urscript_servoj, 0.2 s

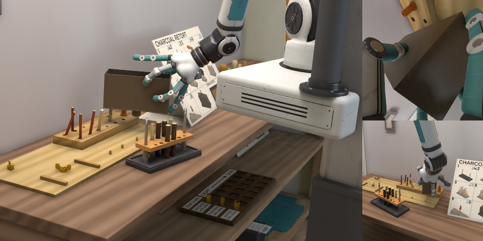R joints 31 44 112 92 49 121, 624 -114 152, 63 50 -60, -62 79 2, 72, tips 0 -47 146, 92 -29 144, 26 34 147, -27 34 146, -98 -32 141. Torso joints 745. Base. Camera -531 1188 580, 60 -75 -29, -77 -64 6
servoj([0.5357, 0.7714, 1.9588, 1.5975, 0.8523, 2.1106])
rq_move(138)
set_thumb([0.000, -0.047, 0.146])
set_index([0.092, -0.029, 0.144])
set_middle([0.026, 0.034, 0.147])
set_ring([-0.027, 0.034, 0.146])
set_little([-0.098, -0.032, 0.141])
set_torso([0.745])
set_base([0.000, 0.000, 0.0000])

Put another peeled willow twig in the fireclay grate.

servoj([0.5494, 0.7630, 1.9818, 1.5977, 0.8609, 2.0906])
rq_move(162)
set_thumb([0.000, -0.010, 0.131])
set_index([0.089, -0.029, 0.145])
set_middle([0.025, 0.016, 0.142])
set_ring([-0.019, 0.002, 0.132])
set_little([-0.101, -0.033, 0.140])
set_base([0.000, 0.000, -0.0003])
